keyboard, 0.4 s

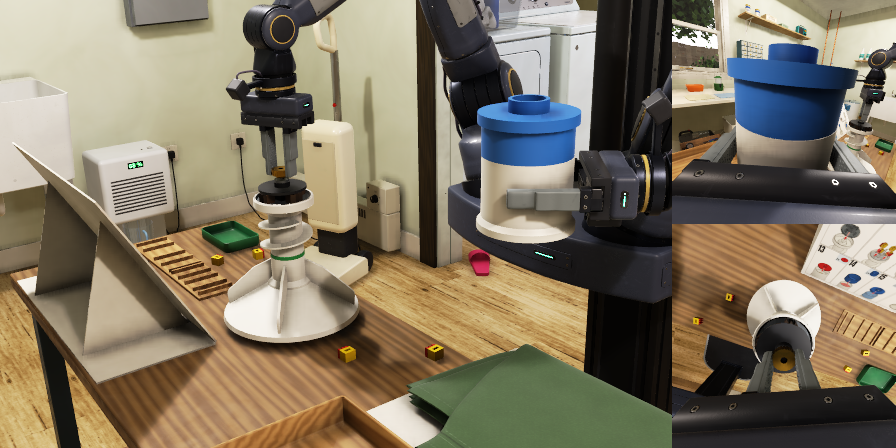R -107 345 1252, 0 100 1, -86 0 51, 27. L 188 266 852, -99 0 17, 17 0 99, 98. Base. Camera 1356, -2 34 94, 100 5 0

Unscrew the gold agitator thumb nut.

R> q48 x27 L> x10
